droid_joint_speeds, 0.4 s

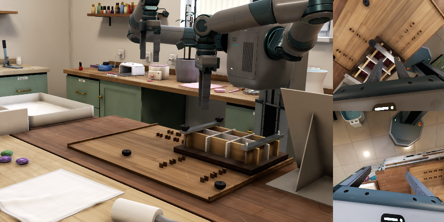R joints 91 46 -60 123 -71 115 -98, 468 -232 274, 0 0 -100, 0 100 0, 128. L joints 122 54 -122 119 -76 77 38, 514 301 164, 0 0 -100, -36 -93 0, 42. Torso joints 705. Base. Camera 1249 1432 425, -46 -87 -21, -89 46 3

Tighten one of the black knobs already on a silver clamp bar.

[0.00, 0.00, 0.00, 0.00, 0.00, 0.00, 0.00, 0.00, 0.00, -0.06, -0.08, -0.21, 0.04, -0.05, 1.82, 0.67, 0.001, 0.000, 0.000, 0.000]
